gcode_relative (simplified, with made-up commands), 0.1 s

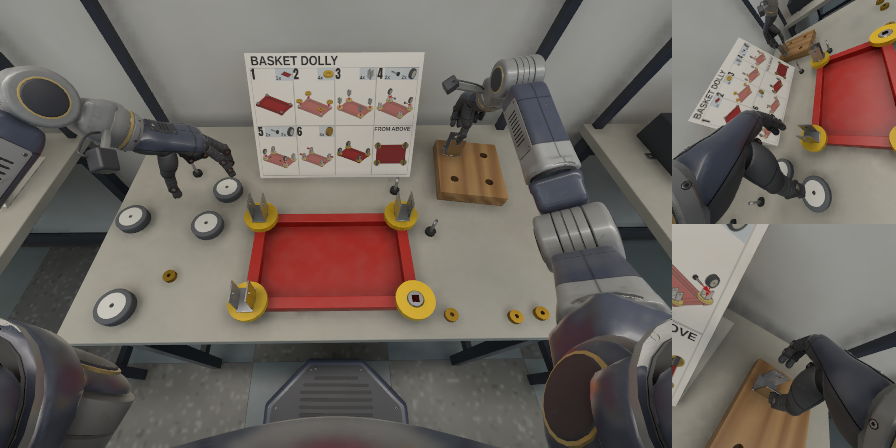R 713 -321 109, 0 0 -100, 99 -12 0, 48, tips 15 16 124, 24 79 125, 6 79 126, -10 40 66, -22 39 60. L 464 255 192, 0 0 -100, -58 82 0, 89, tips 15 5 124, 24 -99 126, 7 -99 126, -10 -40 66, -21 -39 59. Base. Head 0 57. Camera 104 0 598, 54 0 -84, 0 -100 0

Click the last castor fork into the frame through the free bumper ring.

T1 G91 G1 X-0.4 Y-0.4 Z-1.4 A0.0 B0.0 C0.0 S47.8
T2 G91 G1 X0.0 Y0.0 Z0.0 A0.0 B0.0 C0.0 S88.8
